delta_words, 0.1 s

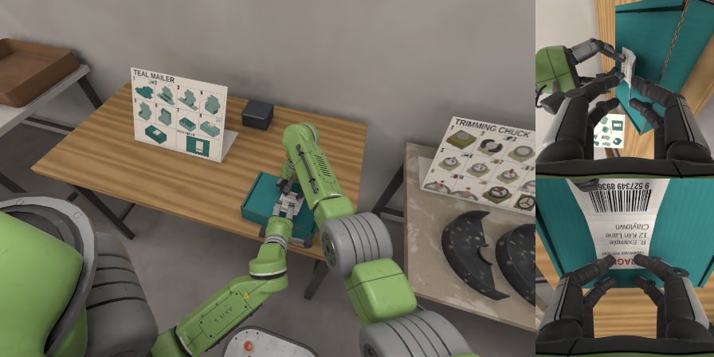R 89 710 480, 2 100 5, -93 0 37, 25, tips 18 -21 147, 18 21 147, -18 20 147, -18 -20 146. L 50 676 379, 19 47 86, -14 88 -45, 15, tips 18 16 146, 18 -16 147, -18 -16 146, -18 15 146. Base. Camera 1584, 0 80 60, 100 0 0

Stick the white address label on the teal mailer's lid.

R right 2 down 5 near 1 tipaway 0 open 2t500499500i500502502m500500500r500501500 L right 2 down 1 open 1t500500500i500500500m500500500r500501500 B500500500
